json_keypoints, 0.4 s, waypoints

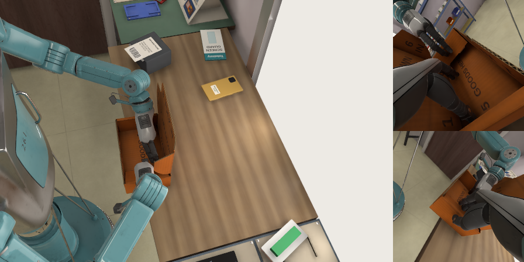R 385 -99 855, 8 0 -100, 7 100 1, 37, tips 20 52 119, 22 107 124, 4 100 126. L 430 56 814, 15 -3 -99, 4 100 -3, 96, tips 12 11 123, 20 -100 126, 4 -101 125. Base. Camera 330 -554 1883, 21 49 -84, 95 -29 6
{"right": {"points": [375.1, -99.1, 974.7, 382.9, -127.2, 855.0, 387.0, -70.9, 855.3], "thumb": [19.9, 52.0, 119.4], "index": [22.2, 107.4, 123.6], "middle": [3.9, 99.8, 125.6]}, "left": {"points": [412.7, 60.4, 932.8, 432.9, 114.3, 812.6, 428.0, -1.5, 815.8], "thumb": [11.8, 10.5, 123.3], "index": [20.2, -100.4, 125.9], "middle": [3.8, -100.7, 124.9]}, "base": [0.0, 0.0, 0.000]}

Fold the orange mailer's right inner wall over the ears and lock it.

{"right": {"points": [377.9, -97.8, 952.5, 386.2, -117.6, 832.8, 389.4, -77.9, 833.1], "thumb": [18.0, 59.4, 115.7], "index": [22.3, 107.6, 123.9], "middle": [4.3, 94.7, 126.2]}, "left": {"points": [411.9, 60.4, 922.1, 430.2, 108.7, 802.6, 425.8, 7.9, 803.8], "thumb": [14.8, 4.4, 125.4], "index": [20.9, -98.7, 126.6], "middle": [4.3, -100.6, 125.5]}, "base": [0.0, -0.1, 0.000]}
